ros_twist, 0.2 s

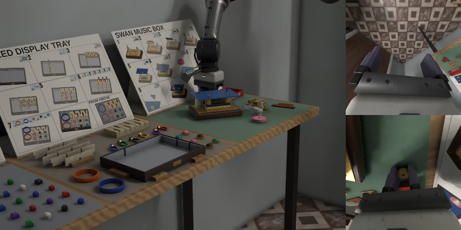R 292 -668 14, 0 0 -100, -59 -80 0, 23. L 497 -47 232, 0 0 -100, 0 -100 0, 94. Base. Camera 1998 -544 479, -95 -14 -29, -14 99 -3

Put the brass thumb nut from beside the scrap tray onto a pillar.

right_twist: {linear: {x: 0.002, y: 0.000, z: 0.062}, angular: {x: 0.01, y: 0.00, z: 0.02}}
right_gripper: {position: 0.000}
left_twist: {linear: {x: 0.000, y: 0.000, z: 0.000}, angular: {x: 0.00, y: 0.00, z: 0.00}}
left_gripper: {position: 0.094}
cmd_vel: {linear: {x: 0.000, y: 0.000}, angular: {z: 0.00}}
